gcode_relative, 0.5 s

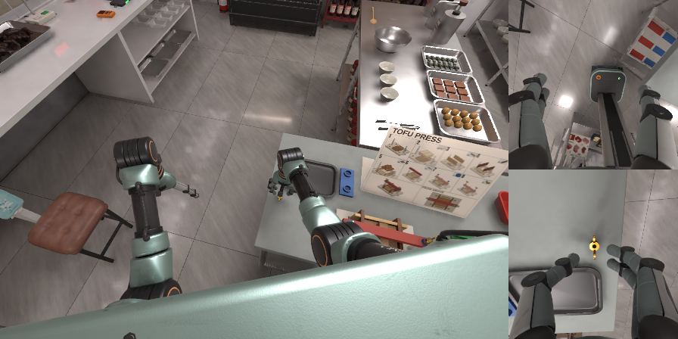R 500 -193 865, 0 0 -100, 43 90 0, 39, tips 0 -29 145, 12 27 147, -12 28 147. L 447 194 1056, 0 0 -100, 0 -100 0, 126, tips 0 75 145, 12 -74 147, -12 -74 147. Base. Camera 121 -12 1689, 52 -9 -85, -17 -99 0

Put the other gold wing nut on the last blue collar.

T1 G91 G1 X-0.1 Y0.0 Z-42.5 A-0.1 B-0.2 C-0.7 S27.8
T1 M100 (thumb) 0.0 4.9 -0.5
T1 M100 (index) 0.0 -3.6 -0.5
T1 M100 (middle) 0.0 -4.4 -0.5
